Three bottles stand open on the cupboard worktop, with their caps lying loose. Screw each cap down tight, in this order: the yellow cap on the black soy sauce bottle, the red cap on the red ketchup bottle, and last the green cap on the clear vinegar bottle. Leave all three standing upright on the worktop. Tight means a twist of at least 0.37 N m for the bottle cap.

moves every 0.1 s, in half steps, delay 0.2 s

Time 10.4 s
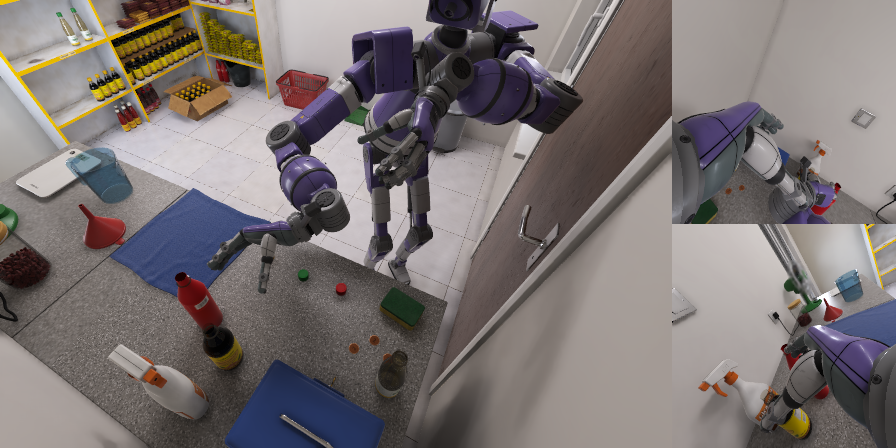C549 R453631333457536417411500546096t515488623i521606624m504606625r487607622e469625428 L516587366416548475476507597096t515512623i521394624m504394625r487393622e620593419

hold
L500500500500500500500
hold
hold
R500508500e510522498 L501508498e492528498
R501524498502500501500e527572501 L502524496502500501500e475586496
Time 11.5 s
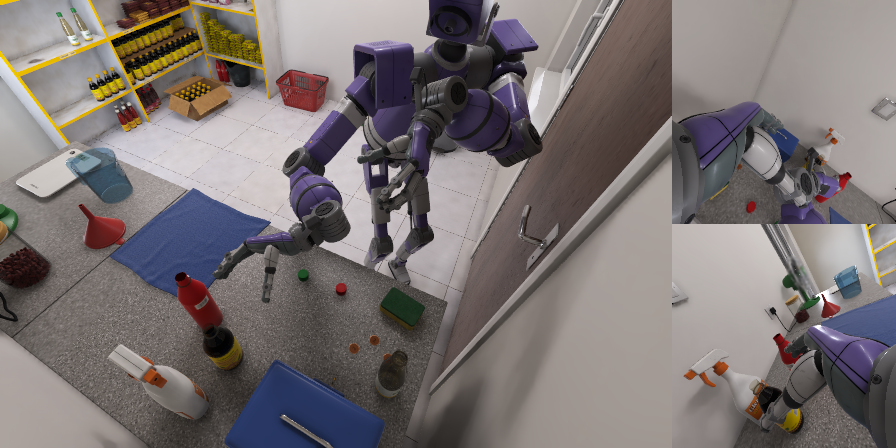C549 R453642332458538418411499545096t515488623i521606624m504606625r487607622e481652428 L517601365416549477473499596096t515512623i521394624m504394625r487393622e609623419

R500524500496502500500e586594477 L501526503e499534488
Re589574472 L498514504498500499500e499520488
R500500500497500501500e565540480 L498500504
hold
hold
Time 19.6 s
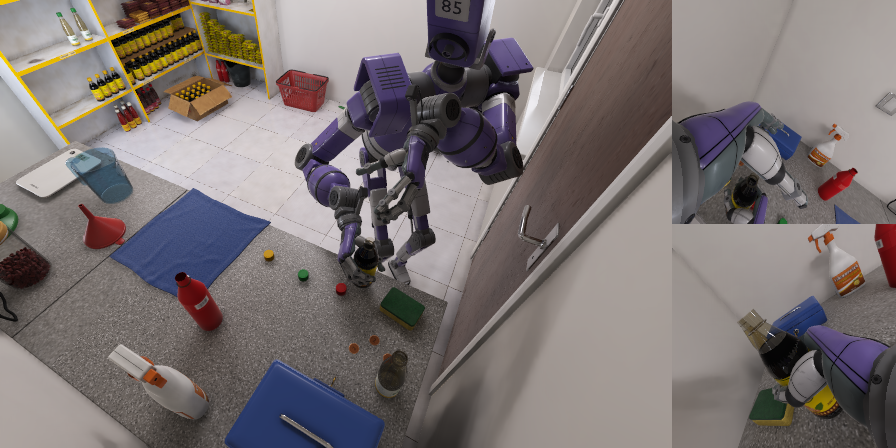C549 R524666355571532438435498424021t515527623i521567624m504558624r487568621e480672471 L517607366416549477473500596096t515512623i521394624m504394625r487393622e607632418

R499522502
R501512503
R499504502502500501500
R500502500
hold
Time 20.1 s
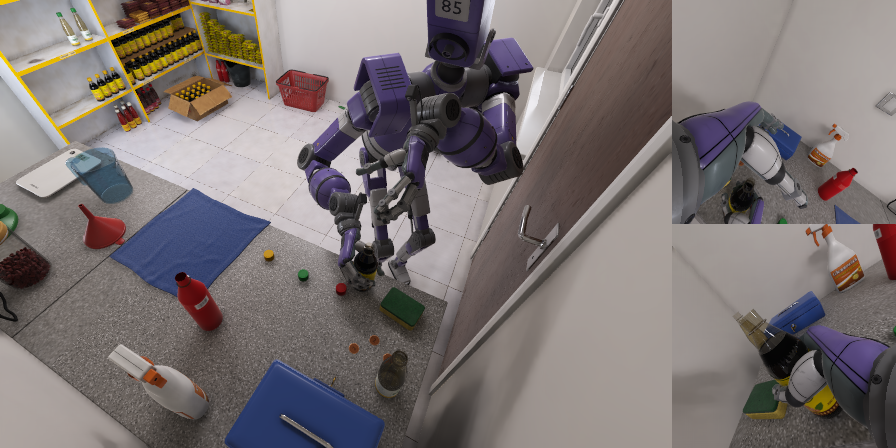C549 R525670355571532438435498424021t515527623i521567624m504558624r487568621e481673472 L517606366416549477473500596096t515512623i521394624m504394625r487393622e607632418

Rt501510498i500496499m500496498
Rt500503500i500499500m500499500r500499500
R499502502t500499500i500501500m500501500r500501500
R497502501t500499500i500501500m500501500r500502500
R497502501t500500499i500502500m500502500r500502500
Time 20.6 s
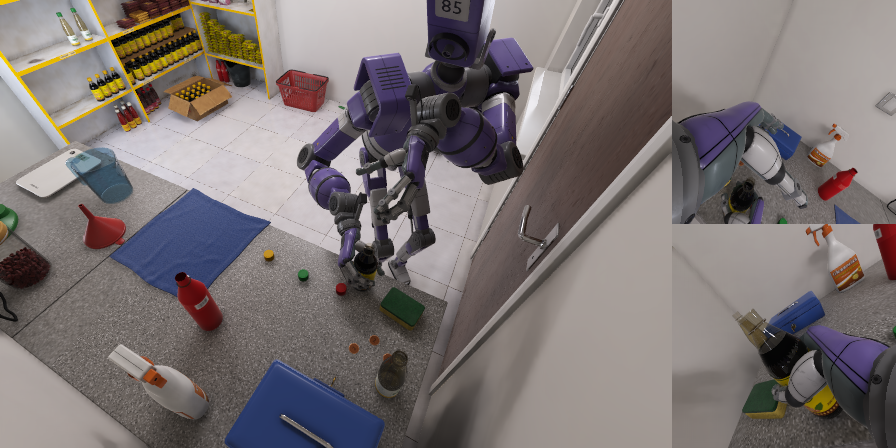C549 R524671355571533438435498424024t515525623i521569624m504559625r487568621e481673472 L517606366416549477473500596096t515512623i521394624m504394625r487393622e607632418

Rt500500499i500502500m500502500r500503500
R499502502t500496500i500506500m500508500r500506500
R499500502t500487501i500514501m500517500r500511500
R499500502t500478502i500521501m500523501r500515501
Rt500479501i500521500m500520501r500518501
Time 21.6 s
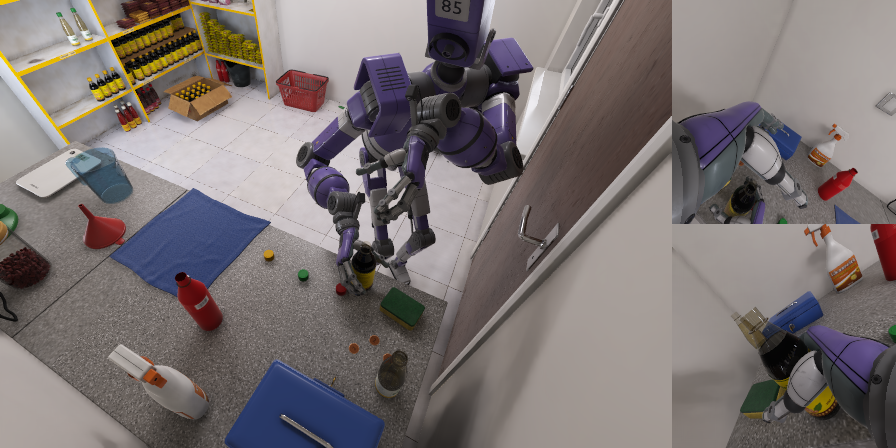C549 R523671356571533438435498424085t515497624i521598625m504596625r487596621e480672473 L517606366416549477473500596096t515512623i521394624m504394625r487393622e607632418

R495496504
R489494508
R476488519
R464480531
R458476537e463450541
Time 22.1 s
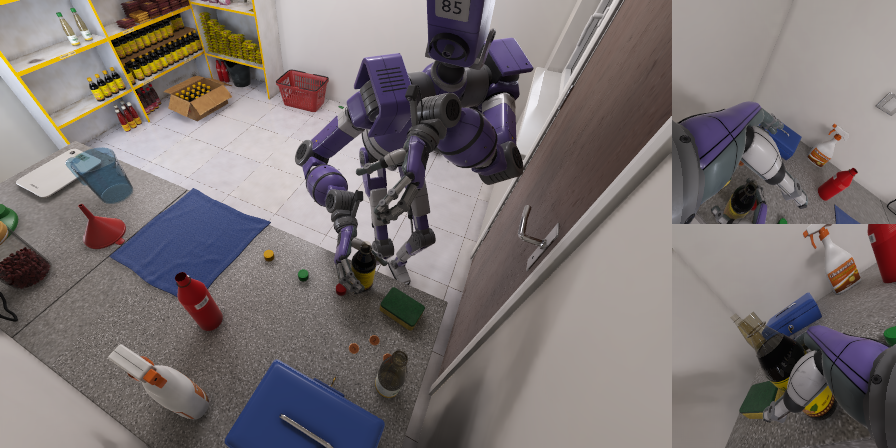C549 R521669358571533438435498424084t515497624i521596625m504596625r487597621e478670476 L517607366416549477473500596096t515512623i521394624m504394625r487393622e607632418

R455472538
R452464527
R450456514
R459458505
R469468504
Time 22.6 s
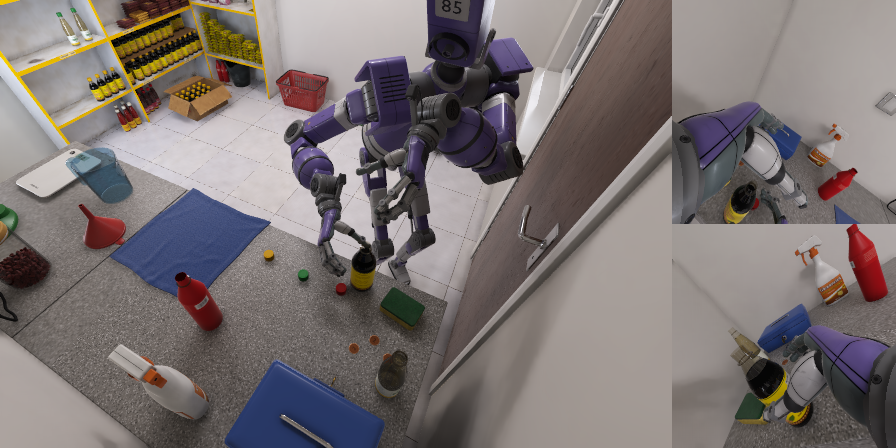C549 R509661366571533438435498424084t515497624i521596625m504596625r487597621e468656485 L517606366416549477473500596096t515512623i521394624m504394625r487393622e607632418

R486482502
R496494500
hold
hold
hold
hold
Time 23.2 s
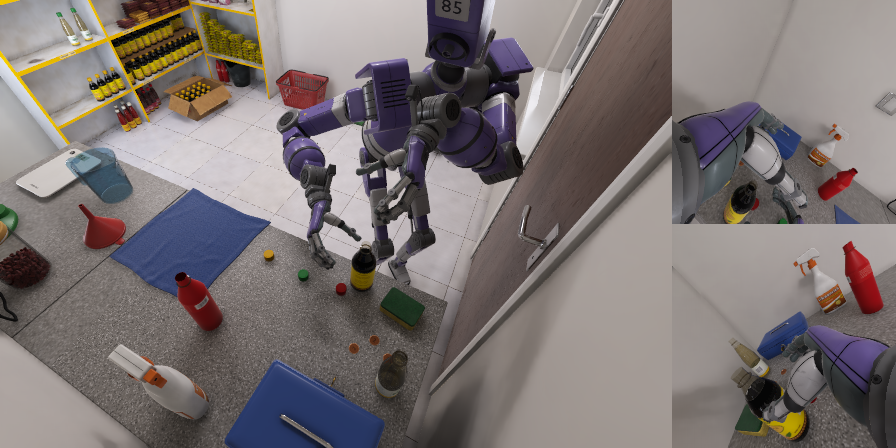C549 R505657366571533438435498424084t515497624i521596625m504596625r487597621e465650486 L517606366416549477473500596096t515512623i521394624m504394625r487393622e607632418

Rt500499500i500502500m500501500r500499500
Rt500496500i501505500m501503500r500483498
Rt500493499i502506500m502507500r501454482
Rt500492499i502505500m502508500r502447458
Ri502505499m501507500r503464452
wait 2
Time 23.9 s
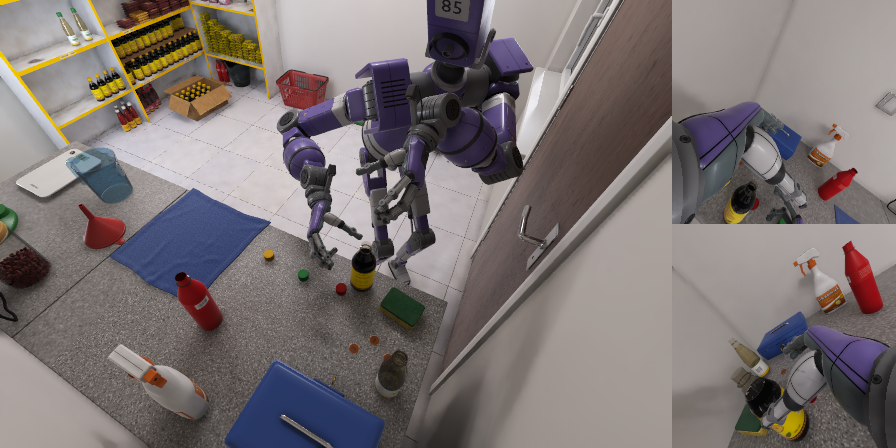C549 R505657366571533438435498424096t515488623i523604625m506605625r489541583e465650486 L517606366416549477473500596096t515512623i521394624m504394625r487393622e607632418

Ri500501500r500500494
Rr500501496
hold
hold
Rr500500499e512520502
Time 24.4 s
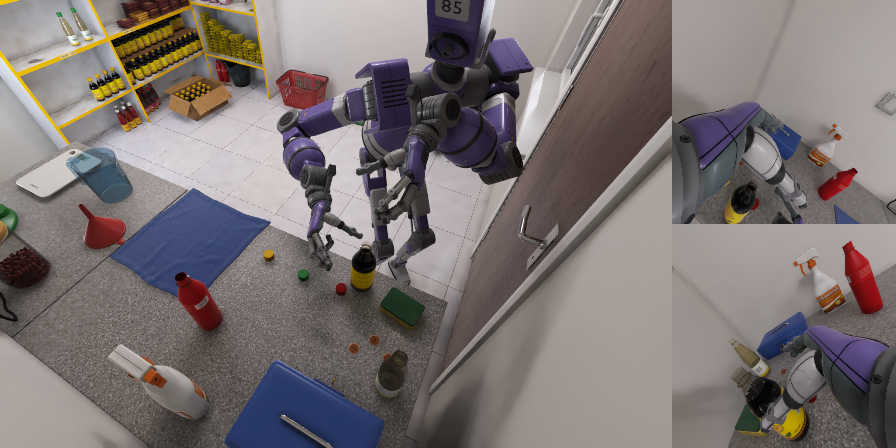C549 R505657366571533438435498424096t515488623i524606624m506606625r490540567e465650486 L517606366416549477473500596096t515512623i521394624m504394625r487393622e607632418

Re528542503
R500500500e538554502
Re546560499
Re552564496
R498498499499498502500t500504501i500496501m500495500e545552492 L502506501499500502500t500496501i500504501m500504500r500505500
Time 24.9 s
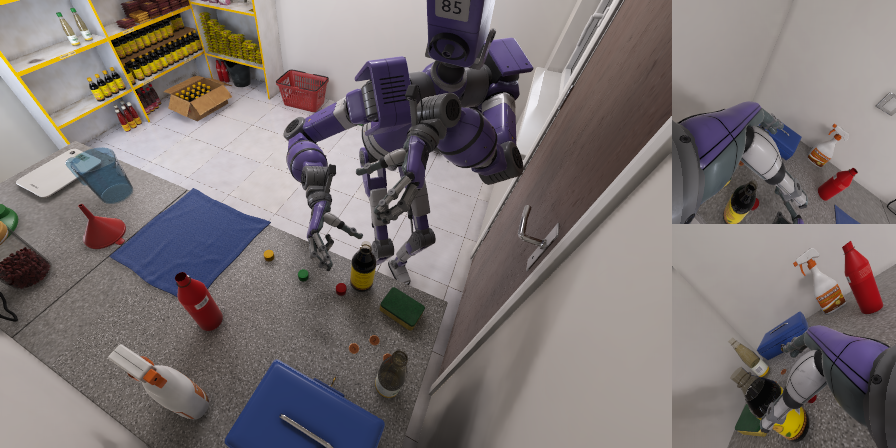C549 R505657366571533438435498424096t515488623i524606624m506606625r490540566e472660486 L517606366416549477473500596096t515512623i521394624m504394625r487393622e607632418

R492496498499494506500t500510501i500490501m500490500e508510493 L505522503497500505500m500505500e523514499
R484494496500488513500t500511501i500488501m500488500e467468494 L510544507496498512500i500505501m500505500r500505500e547524500
R479492493501480521500t500513500i500488500m500488500e438434493 L515570510494498520500t500497500m500501500r500504500e568536504
R473488491499476524500t500512500i500489500m500488500e431414489 L519588512495498522500t500489502i500506501m500502500e577542509
R471486491498476526500t500512500i500489500m500488500 L524596510494500520500t500498500i500501500m500501500r500501500e579538512
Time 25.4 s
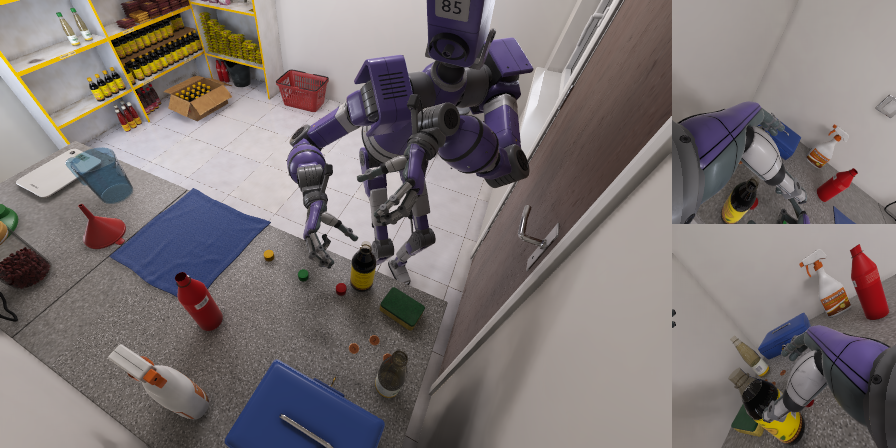C549 R502656366573539444442493419078t515500624i524593626m506594625r490540566e471660484 L519615367412541474472501596093t515507624i521400626m504399625r488399622e616637418

R469486490499476527500t500507500i500489500m500489500 L529598506495500518500t500493501i500503500m500503500r500501500e574530514
R470486489499474527500t500505500i500495500m500495500e467450473 L535600502497500514500t500482501i500509501m500506500e566538521
R470486489499472527500t500504500i500496500m500496500 L539598498498500508500t500502499i500499499m500502500e551554531
R471488491497472528500t500504500 L541594495500500504500i500496499e541560537
R471488494497472528500t500501500 L540590492i500494499m500498500e538554540
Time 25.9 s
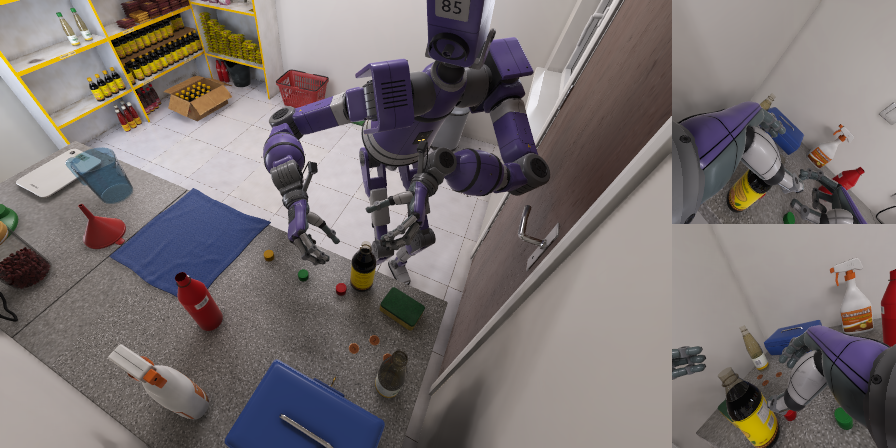C549 R494653364573556461465481408053t515512624i524580626m506580625r490540566e460644479 L526639368408527472471500596072t515492626i521408626m504404625r488401622e633648423

R470492498499474529500t500508499i500495499m500495499r500500498 L541586490e534546538
R469494499499474527500t500501500i500499500m501500500r500500501 L534572491t500502500e526536532
R468498501499474527500i500501500r500500501 L526554493e519526524
R467500503499472529500r500500501 L515532497e512516515
R468504506499474529500m500501500 L508514497e505506507
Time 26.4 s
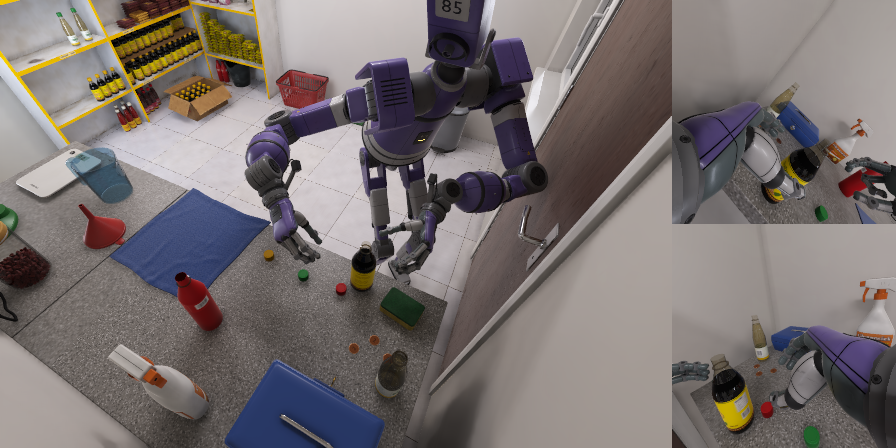C549 R486652364565573477494474404046t515517624i524577625m506578625r490540566e457641470 L536659366408526472471500596088t515505624i521402625m504402625r488401622e641659432

R466504509497474528500 Le501502503
R465506511498474526500
R464510513499472527500
R465514515500474530500
R463516519499474529500
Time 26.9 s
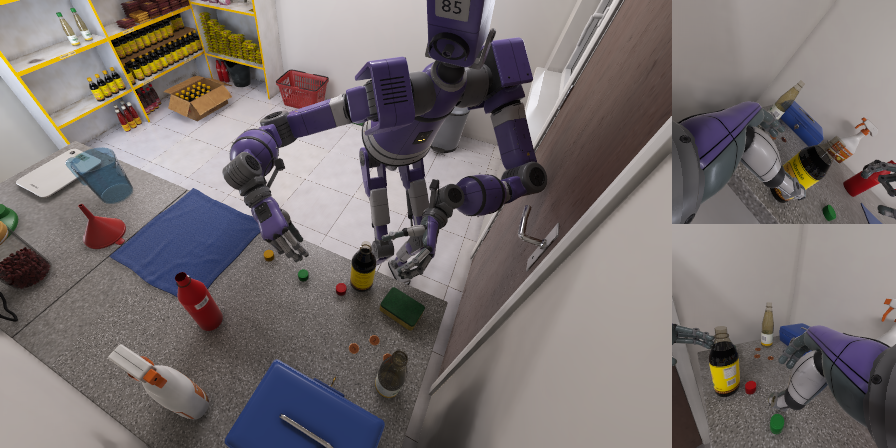C549 R476654367549586489523475406048t515515624i524578625m507579625r490540566e456637464 L537661366408526472471500596088t515505624i521402625m504402625r488401622e641660433

R464516522499474529500
R462518521499472527500
R463522523499474527500
R463522523499474529500
R463520523499474529500
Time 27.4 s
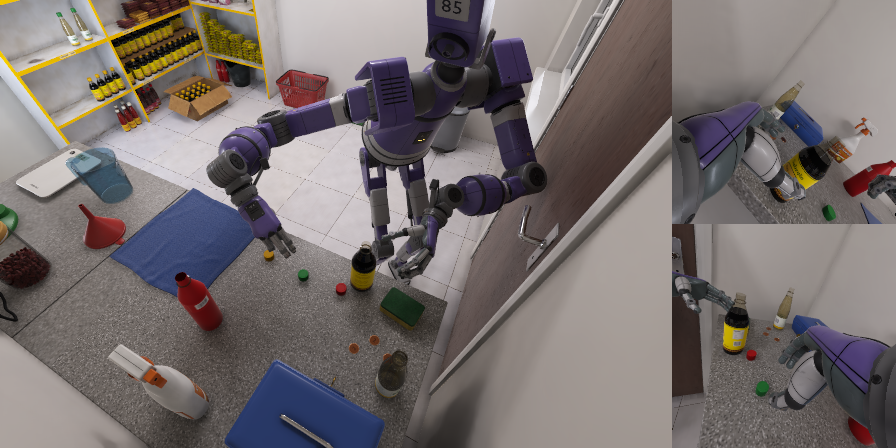C549 R466659373528596497550483415048t515515624i524578625m507579625r490540566e455635462 L537661366408526472471500596088t515505624i521402625m504402625r488401622e641660433

R463520523499474527500
R466522523500476525500
R469518520500478522500
R478514516500484518500
R485508510501490512500
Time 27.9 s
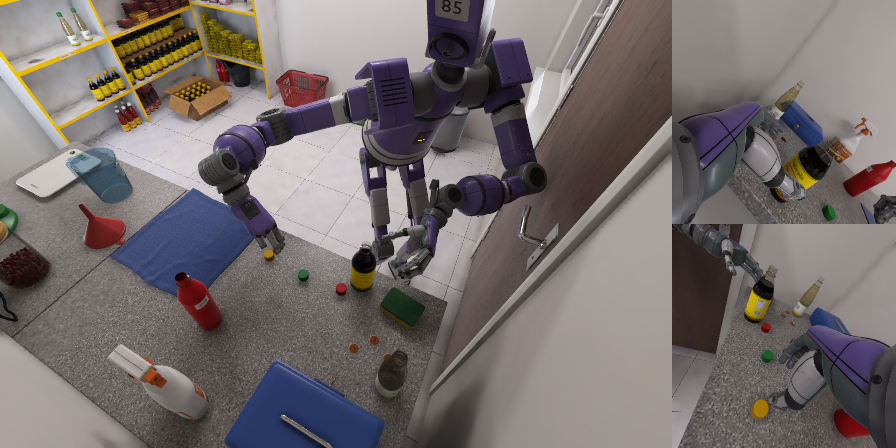C549 R456664379505600500570496429048t515515624i524578625m507579625r490540566e455633461 L537661366408526472471500596088t515505624i521402625m504402625r488401622e641660433

R493504505
R497500501499498502500
hold
hold
R500516500t500504500i500496500m500496500 L482508495t500495500i500505500m500505500r500505500
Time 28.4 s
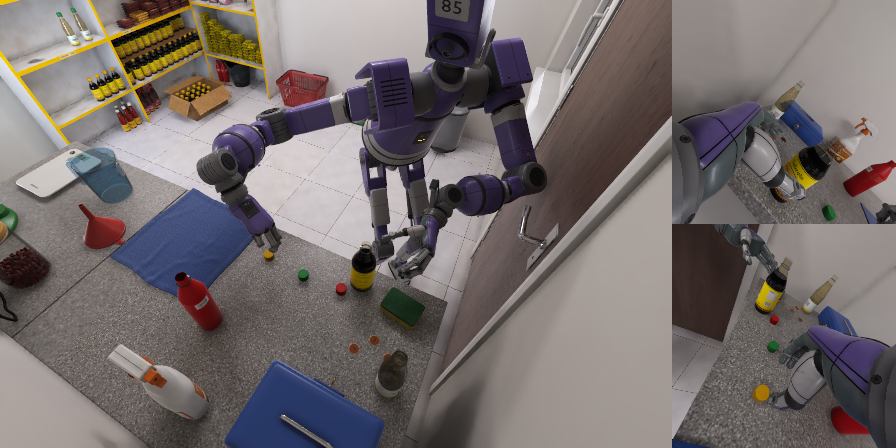C549 R454665380500600500574500433048t515515624i524578625m507579625r490540566e454633462 L537661366408526472471500596088t515505624i521402625m504402625r488401622e641660433

R497534501t500506500i500497500m500497500e501502507 L463516489t500494500e463508494
R495550502t500502500i500498500m500498500e502504510 L443524484i500505500m500505500r500505500e443510493
R496556503t500504500i500498500m500498500 L433526481t500489501i500505501m500503500r500502500e431508493
R499546502t501511498i499493499m500494499r500500498 L431526480t500499500i500501500m500501500e426506495
R499536502t500503500i500498500m500498500r500500499 L431524480t500501500e425502497
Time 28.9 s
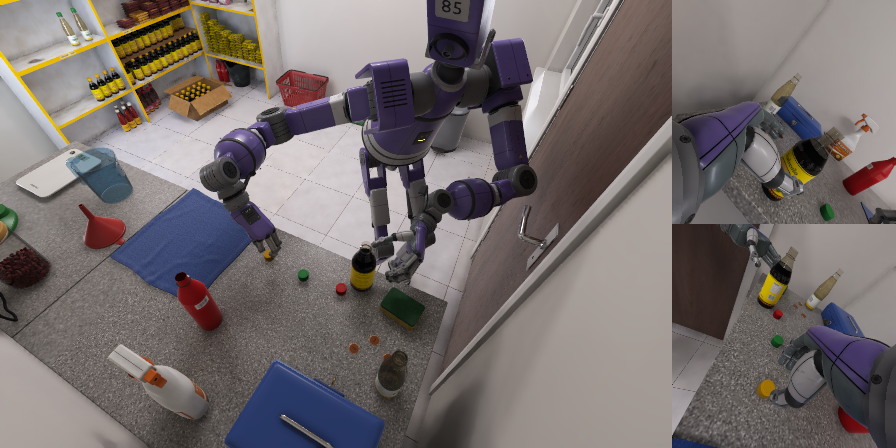C549 R453674380500600500574500432041t515519624i524575625m506576625r490540566e455634463 L526665363408526473471500596075t515497625i521408626m504407625r488407622e631661431

R500530500t500497500i500501500m500501500r500500501 L441520483e435500500
R500528500t499493501r500500501 L453514487e447498502
R500526500 L464512488t500501500e456498502
R500522500 L471508491e465496502
R500514500 L482506495e479498501
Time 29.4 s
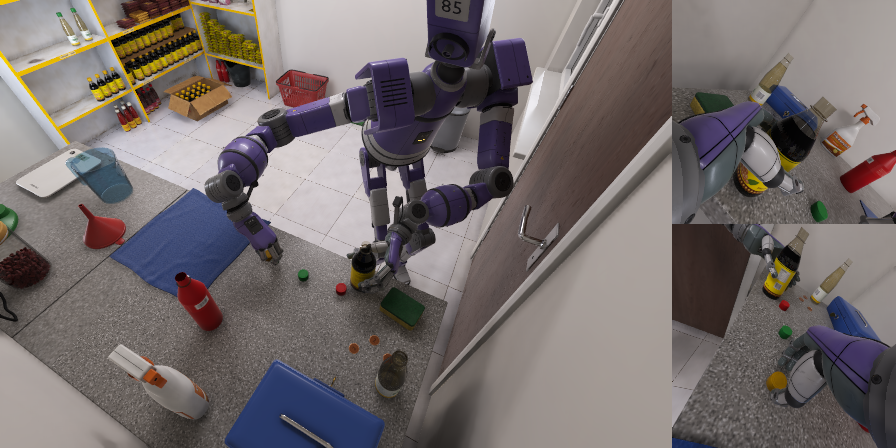C549 R453682380500600500574500432040t515520624i524574625m507575625r490540566e455636464 L512670359407526473472500596075t515498625i521408625m504408625r488407622e615661431

R500504500 Le493500501
hold
hold
Rt500504500i500498500m500498500 L500500500t500498500i500503500m500503500r500503500
Rt500506500i500492500m500492500 Lt500496500i500505500m500505500r500505500
Rt500506500i500490500m500490500 Li500505500m500505500r500505500
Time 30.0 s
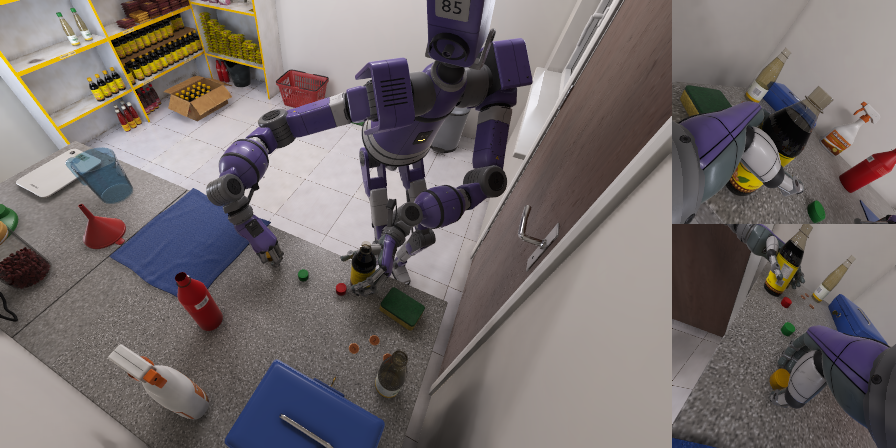C549 R453684380500600500574500432040t515520625i524574625m507574625r490540566e455636464 L510671358408526472471500596075t515498625i521409625m504408625r488408622e612661431

Rt500505500i500495500m500495500 Lt500496500i500505500m500505500r500505500
Rt500505500i500496500m500496500 Lt500496500i500505500m500505500r500505500
Lt500496500i500505500m500505500r500505500
Rt501507498i500496499m500496499r500500499 Lt500496500i500505500m500505500r500505500
Rt501515495i499492497m499493497r500500497 Lt500496500i500505500m500505500r500505500
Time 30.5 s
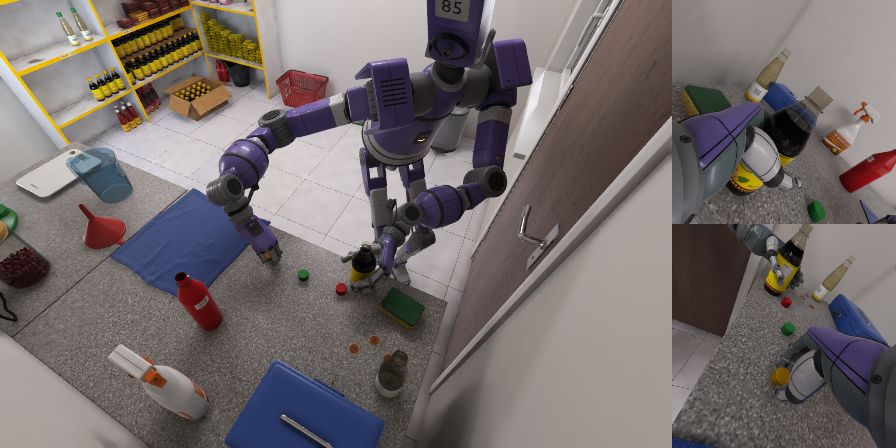C549 R453684380500600500574500432024t515527625i524565626m507565625r490540566e455636464 L510670358408526472471500596060t515492625i521417625m504416625r488416621e612661431

Rt502521493i498489497m499491496 Lt500496500i500505500m500505500r500505500
Rr500500497 Lt500496500i500505500m500505500r500505500
Rt502520494i498488497m500490497r500500497 Lt500496500i500505500m500505500r500505500
Rm500490496 Lt500496500i500505500m500505500r500505500
Rr500500497 Lt500496500i500505500m500505500r500505500
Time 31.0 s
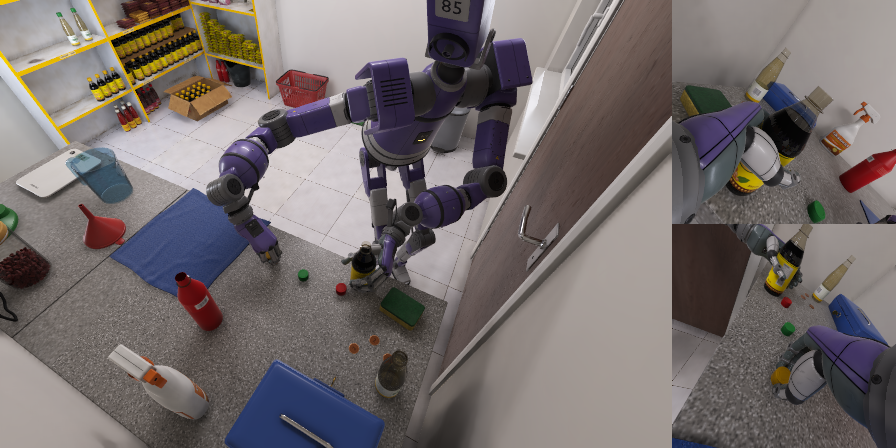C549 R453684380500600500574500432021t515529624i523564625m506564625r490540562e455636464 L510670358408526472471500596047t515486625i521424625m504424625r488423622e612661431

Ri499489497m500491497r500501497 Lt500495500i500505500m500505500r500505500
Rt501518495i499490497m500492497 Lt500495500i501500500m500505500r500505500
Rt501516495i499491497m500493497r500501497 Lt499500500i500499500m500505500r500505500
Rt501514496i498492497m500494497r500501498 Lt500501500m500505500r500505500
Rt501513497i498493498m500494498 Lm500505500r500505500
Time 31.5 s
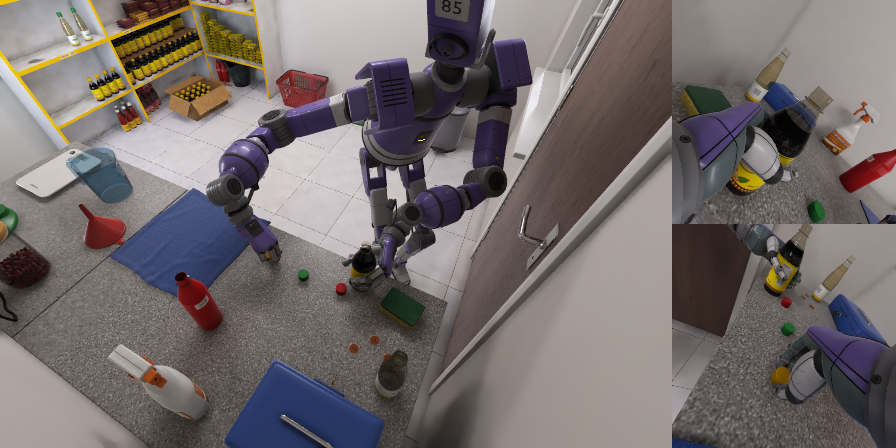C549 R453684380500600500574500432021t515528624i524564625m506564625r490541558e455636464 L510670358408526472471500596037t515482625i521428625m504432625r488431622e612661431

Rt501513497m500495498r500501499 Lm500505500r500499500
Rt502516496i499492498m500493498 Lm500505500r500499500
Lm500505500
Rt501515496m499494498 Lm500505500
Rt501513497 Lm500505500
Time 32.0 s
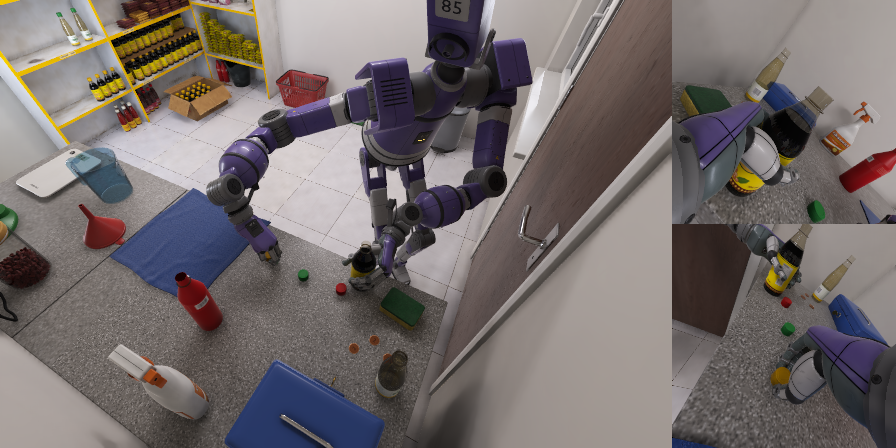C549 R453684380500600500574500432021t515528624i524564625m507564625r490543556e455636464 L510670358408526472471500596035t515484625i521428625m504440625r488432622e612661431

Rt501511497i499493498m500495498 Lt500496500i500501500m500500499r500501500
Lt501487498i500506499m500502498r500502499
Rt501510497i499494498 Lt501478496i500510498m500504498r500503499
Rm500496498 Lt501476494i500512497m500507497r500504499
Lt501480495m500507497
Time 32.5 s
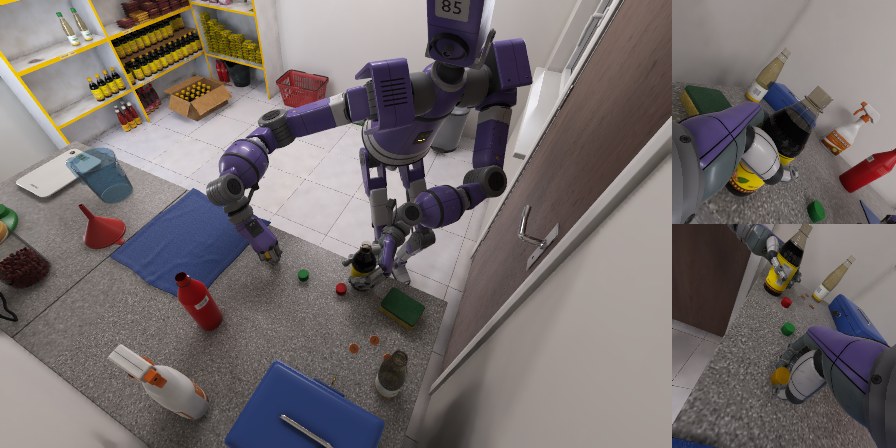C549 R453684380500600500574500432021t515528624i524564625m507564625r490543556e455636464 L510670358408526472471500596026t516478624i521432625m504442625r488433621e612661431

Rt502515496i499493498m499494498 Lt501484497m500507497r500505499
Rt502519494i498490497m499492497 Li500505499r500505499
Rt502521494i498489497m499491497 Lr500505499
R500498500i498488496m500490496
R500480500
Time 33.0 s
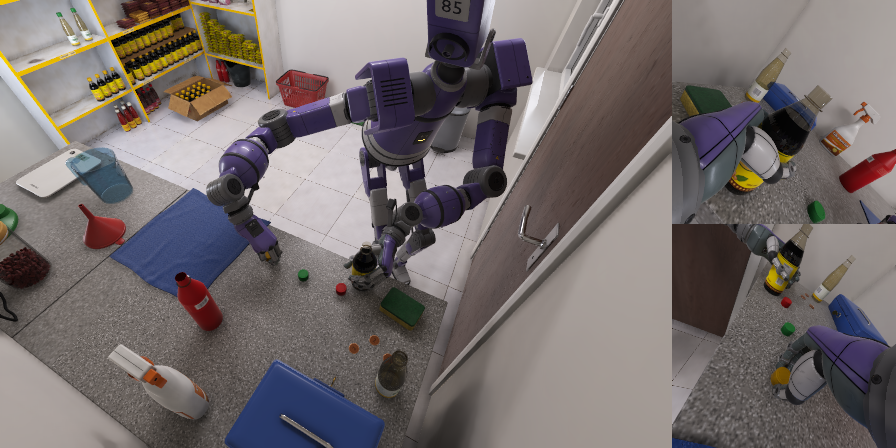C549 R453684380500600500574500432021t515528624i524564625m506563625r490543556e455636464 L510670358408526472471500596020t516474623i521435623m504444624r487434621e612661431

R500460500t502519495i498489497m500491497
R511444497499494502500t502517495i498490497m500492497
R523440494501484503500t502515496i498491498m500493498 Lt500485497r501505498
R540444489501474503500t501513497i499493498m500495498
R549454488500466504500t501511497m500496498
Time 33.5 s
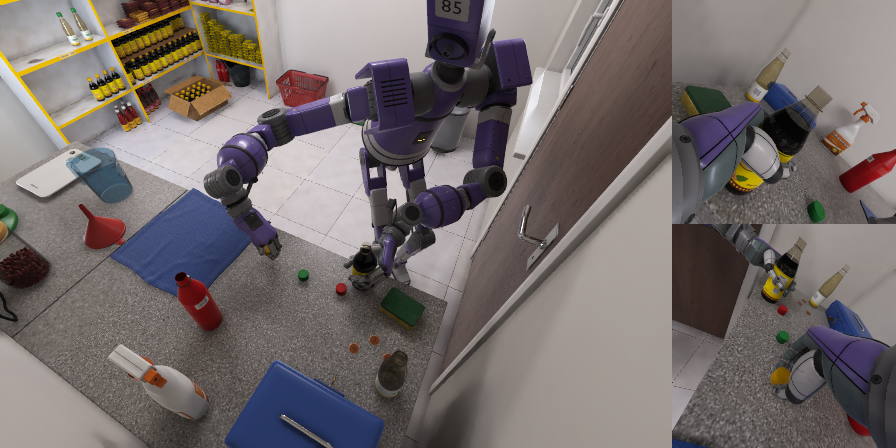C549 R455674380499600499577500436021t515528624i524564625m506563625r490543556e455634462 L510670358408526472471500596020t516474623i521435623m504444624r487435621e612661431

R555464486500462504500t501508498i499494498m500497499
R557466487502462505500t500507498i499495498
R558468485502462505500i499496499
R558466485499462506500t501511498i499494499m500496499
R558468485500462504500t502515496i499492498m500494498
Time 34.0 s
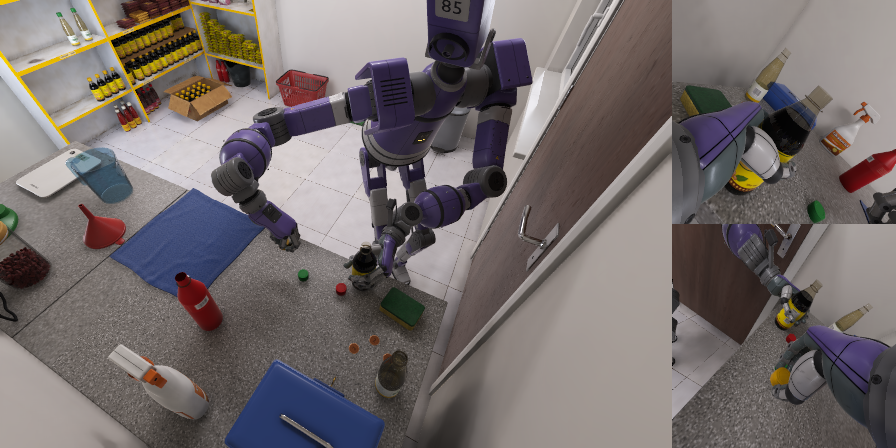C549 R469663376494600499593505464022t515527624i524564625m506564625r490543556e454628453 L510670358408526472471500596020t516474623i521435623m504444624r488435621e612661431

R557468487500462504500t502516495m500493497
R558468485500462504500t501513497m500494498
R557468487500462504500t501511497i499493498m500495498
R557466487500460504500t501510498
R558466485499460506500t501510498i499494499m499496499 Lt499485496
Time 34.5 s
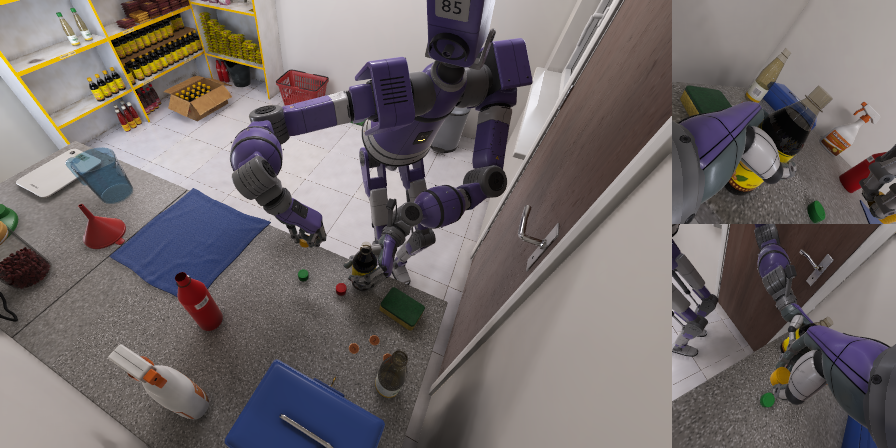C549 R484655373490599496600509498021t515528624i524564626m507564625r490543556e455619442 L510670358408526472471500596020t516474623i521435623m504444624r488435621e612661431

R555468486499462506500t501509498i499495498
R557468487500462504500t501509498m500497499
R557468487500462504500t501507499
R557468487500462504500i499496499r500500501
R558468485500462504500t501510498i499495499
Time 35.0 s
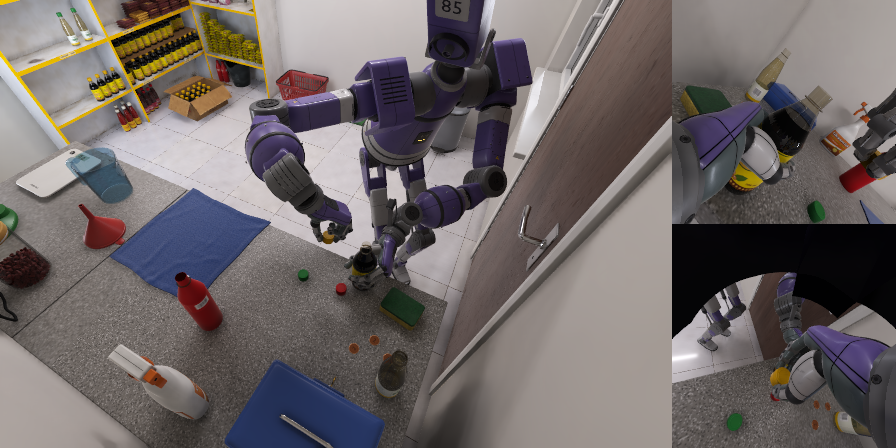C549 R499646369487599492593515533022t515527624i524564625m506564625r490543556e460607429 L510670358408526472471500596018t515473622i521435623m504444624r488435621e612661431

R558468485500462504500t501511497m500496498e537460451 Lt500487498
R557466487500462504500t501509498m500497499r500500499e539466451
R557468487500462504500t501508498
R552472487500464504500
R545478487500468504500
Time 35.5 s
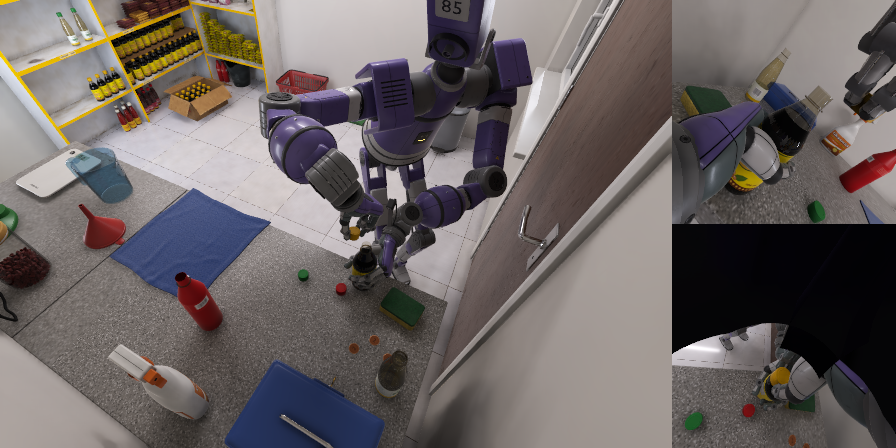C549 R513638365487598487576518562022t515528625i524564625m507564625r490543556e470597416 L510670358408526472471500596020t515474623i521435623m504444624r488435621e612661432

R531494493498478504500r500500501
R516508495499488502500
R505510498
R501504498
hold
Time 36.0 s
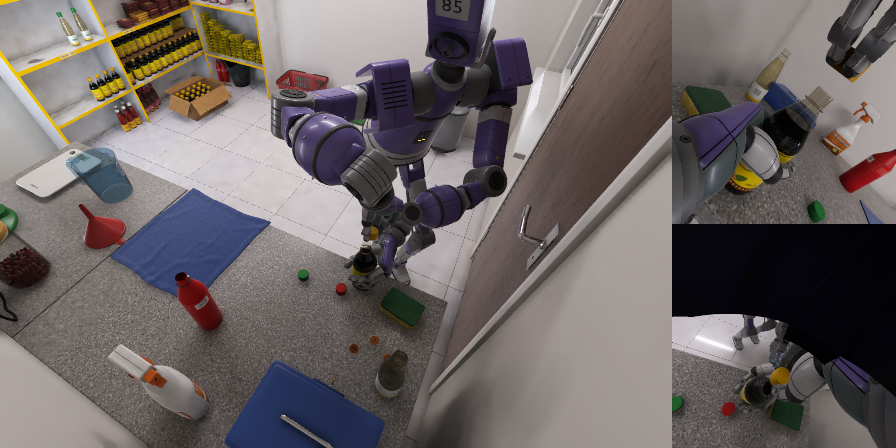C549 R521636363487598485564520574022t515527625i524564625m507564625r490543557e476593410 L510670358408526472471500596020t515474623i521435623m504444624r488435621e612661432

hold
R493506496500500496500
R489512494503500490500
R488516494502500492500
R492514494
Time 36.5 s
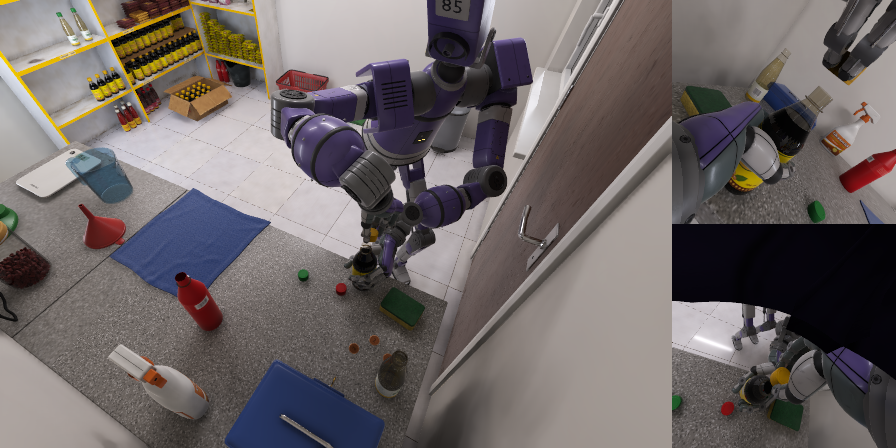C549 R520637363490598485564518575022t515527625i524564625m507564625r490543557e475594410 L510670358408526472471500596020t515474623i521435623m504444624r488435621e612661432

R497512494
R497508494
R496508495
R496508495
R497508496
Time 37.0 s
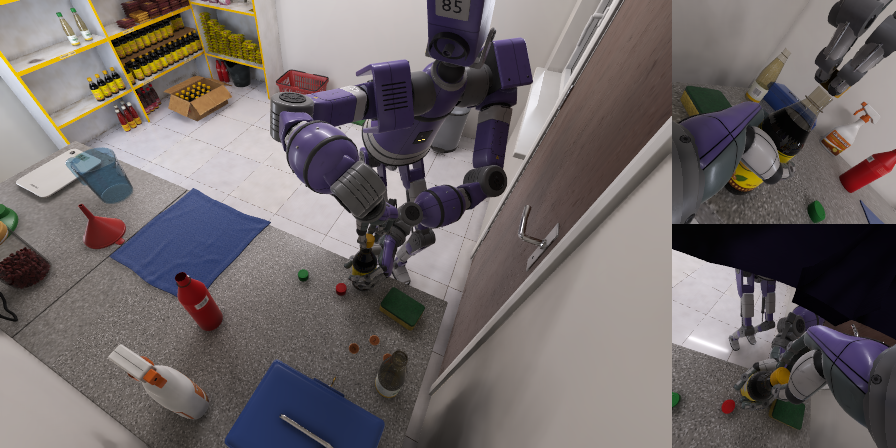C549 R518640361491599485564517575022t515527625i524564625m507564625r490543557e475595410 L510670358408526472471500596020t515474623i521435623m504444624r488435621e612661432

R497506496
R497506496504500497500
R497504496508500493500 Li499504500m501505498r500506498
R497504496513500489500
R496504498515500488500
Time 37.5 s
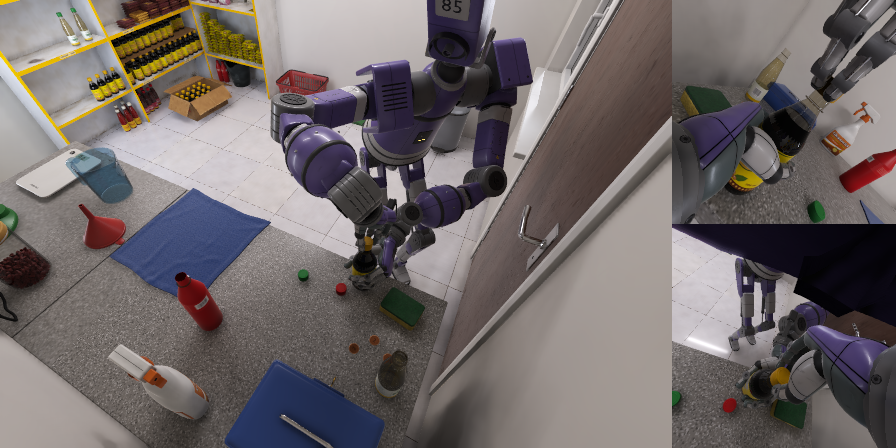C549 R518642360493599488565513575022t515527625i524564625m507564625r490543557e476595409 L510670358408526472471500596020t515474623i521435624m504444624r488435621e612661431

R496504498516500486500
R497504496516500486500 Li500506499m500503499
hold
R499502497504500497500
R500500500
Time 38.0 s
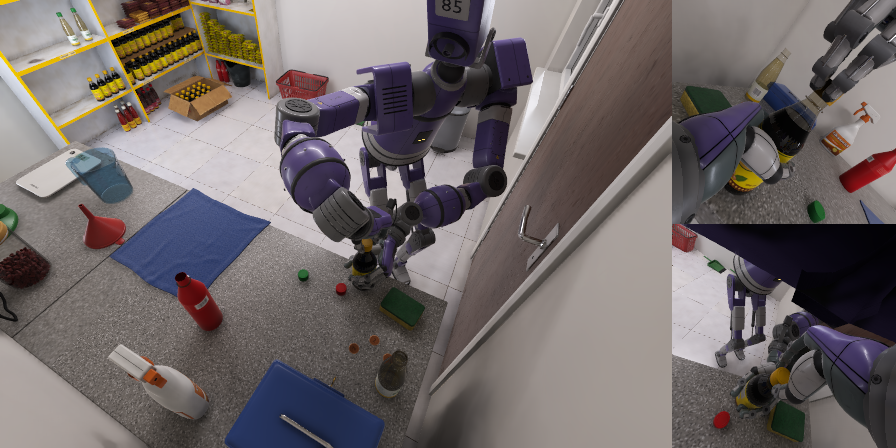C549 R518643360504600501565497576022t515527625i524564625m507564625r490543557e478597406 L510670358408526472471500596020t515474623i521435624m505445624r487436621e612661432

hold
hold
R500502500
R500506500502500501500
R500508500
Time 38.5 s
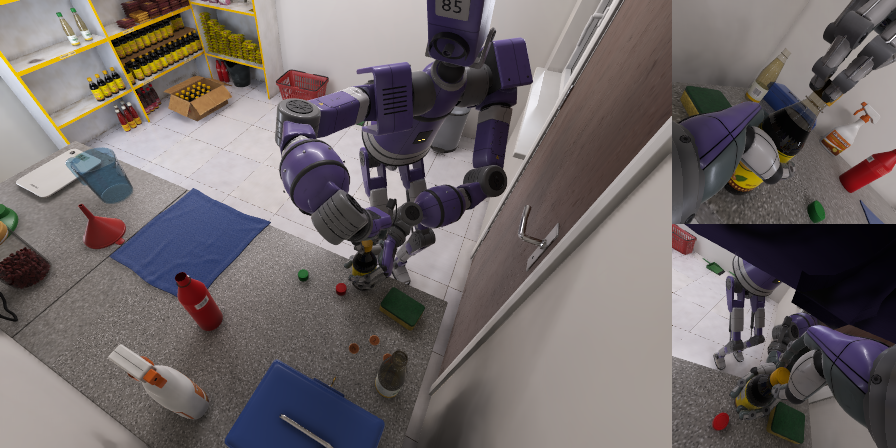C549 R518643360504600501565496576022t515527625i524564625m507564625r490543557e478597406 L510670358408526472471500596020t515474623i521435624m505445624r487436621e612661432

R501506498502504501500
R501504498501524503500
R500504500501550503500
R497502501502576501500
R498502499504594502500t502509498r500500499
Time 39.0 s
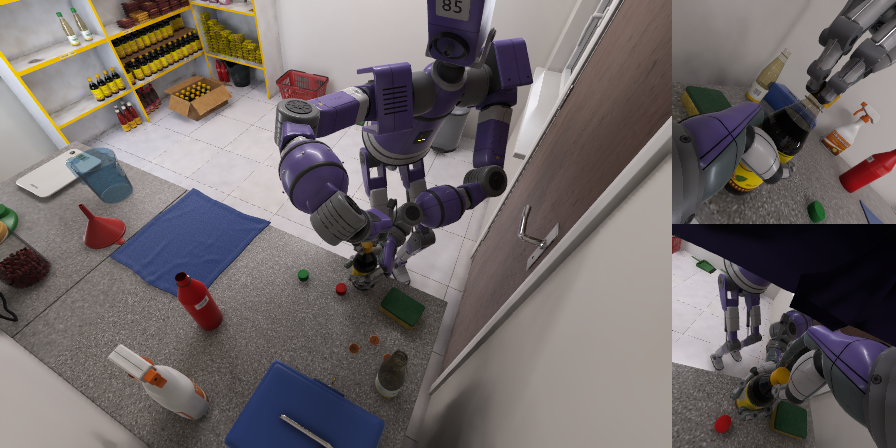C549 R518644360503600502577497564022t515527624i524564625m507564625r490543557e476598409 L510670358408526472471500596020t515474623i521435624m505445624r487436621e612661432

R498504499504604502500
R500504500504604500500t503510498m499496499
R498502499503606499500
R498504499502602501500m500496498
R500504500504604502500t502509498
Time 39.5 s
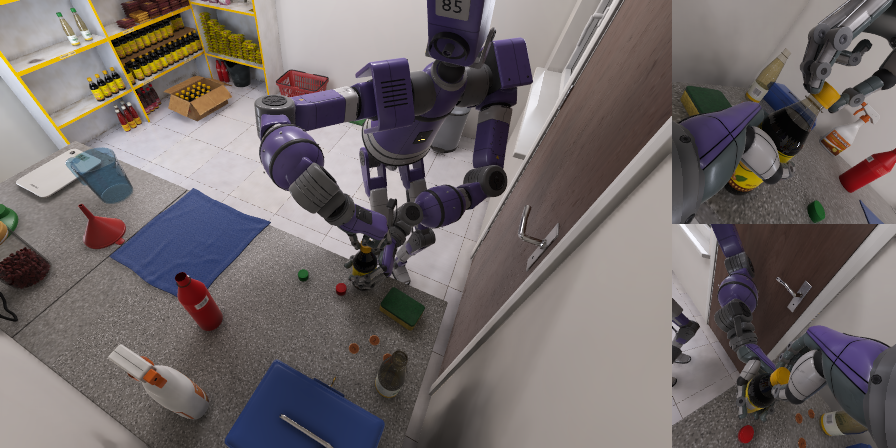C549 R518644360503600502598498481022t515527625i524564625m506563625r490543556e461605426 L510670358408526472471500596020t515474623i521435624m505445624r487436621e612661432

R500504500504604502500
R500502500504604502500t502511497i498494498
R498502499504606502500t502513497i498493498m500496499
R498502499504604502500m499495498
R499502497503602504500t502516496i499492498m499494498 L498500499500500500500
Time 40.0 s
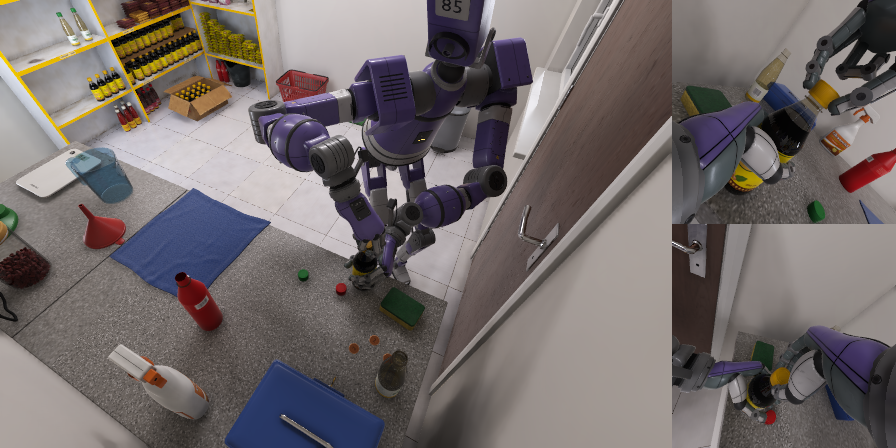C549 R518644360504600503543501410022t515527624i523563625m507563625r490543556e457613435 L510670358408526472471500596020t515474623i521435624m505445624r487436621e612661432

R499502497503604504500e522456450
R498502499503604504500
R500502500503604504500t503514496i499493498
R498502499504604505500t503513497m500495499e558440424
R498504499505606503500t503512497i499494498
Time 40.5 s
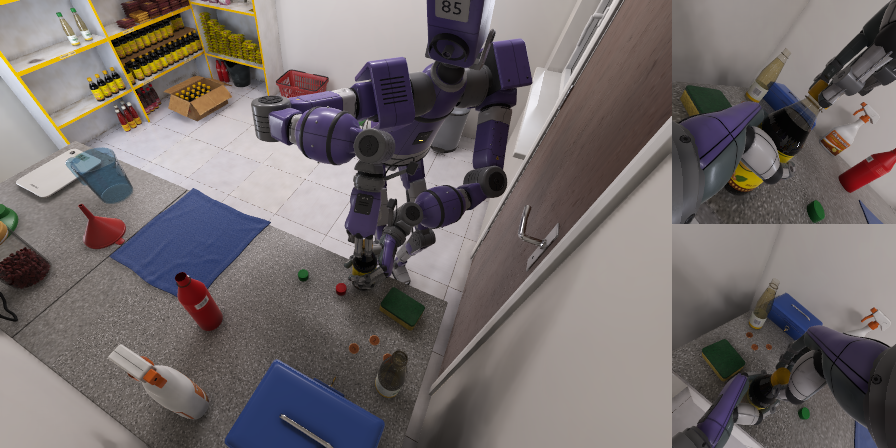C549 R518644360505600501454503411021t514527624i524563625m506563625r490543556e463602423 L510670358407526472471500596020t515474623i520435624m505445624r487436621e612661431

R502504501505602503500t503511497m500496498e575432435
R502504501507604504500m500496498e584412447
R500502500506604505500t503511498e589408459
R498502499506606505500t503515496i499493498m500494498e592418467
R498502499505604503500t504520494i498490497m500492497 Lt501486497r501506497
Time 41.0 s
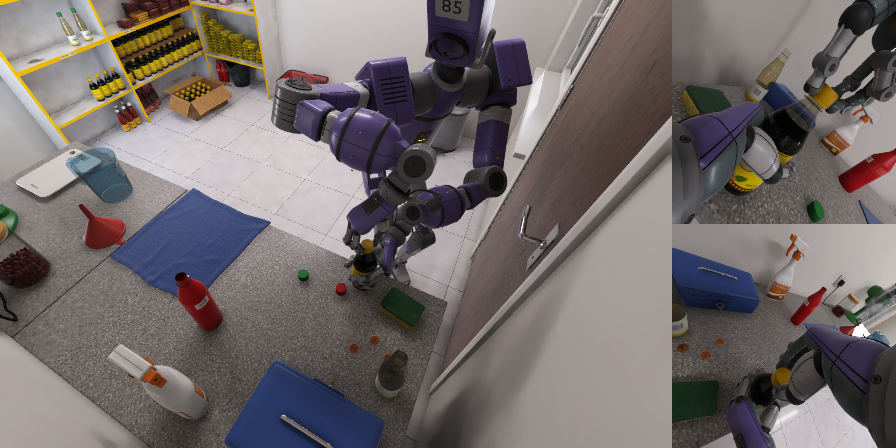C549 R518645360504600501402504483021t514527624i524563625m506563624r490543556e482583409 L510670358407526472471500596020t515474623i520435624m505445624r487436621e612661432

R500502500504588502500e560474475
R500502500504570502500
R500500500504538502500t503518495e528490490
R500502500502516501500
hold
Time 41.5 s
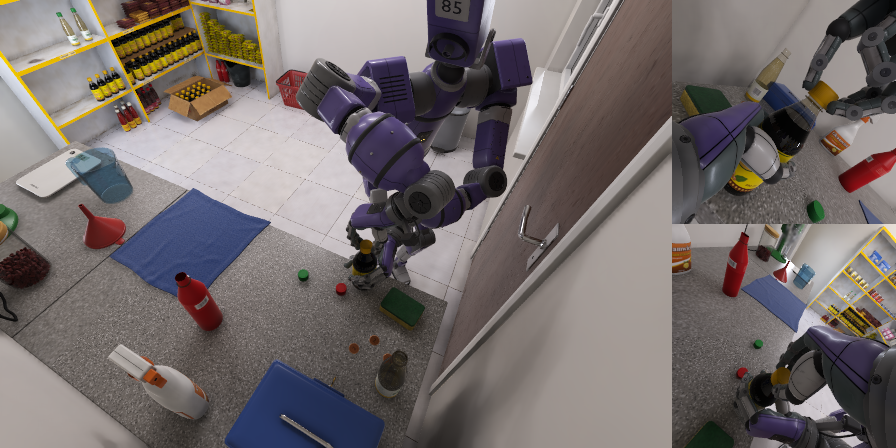C549 R517645360503600501413502550021t515528624i523563625m506563624r490543556e496576403 L510670358407526473471500596019t516474623i520435624m505445624r488436620e612661431

hold
R500500500503496499500t502513497i499493498m500495499
R500500500503490499500t501505499i500497499m500498499
R500500500500470500500t500499500i500501500m500501500
R500500500498446499500t500499500i500501500
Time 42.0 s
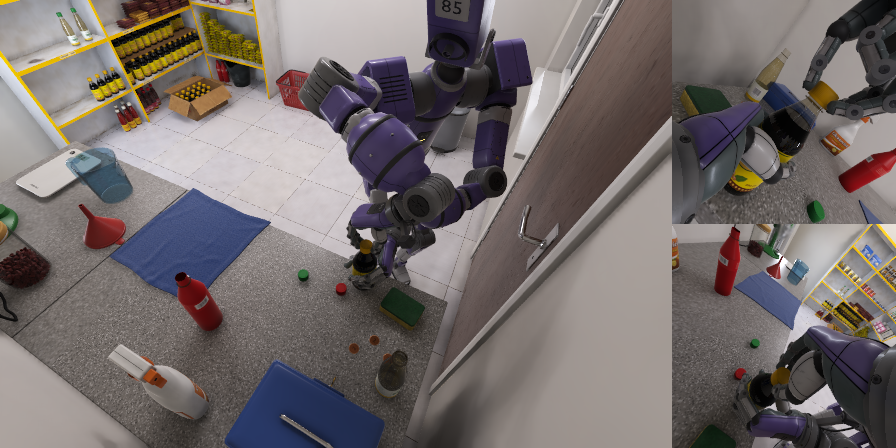C549 R517644360503600502413502549022t515527624i523564625m506563625r490543556e496575404 L510670358407526472471500596019t516474623i521435624m505445624r488436620e612661431

R500500500496418498500t499498500i500502500m500502500
R500500500496398498500t499498500i500502500m500503500
R500500500496392498500t499495500i500505500m500506500r500499502 Lt499487498r501505498
R501500498496390498500t500496500i500505500m500506500r500499505
R500500500496392498500r500499505e412548556
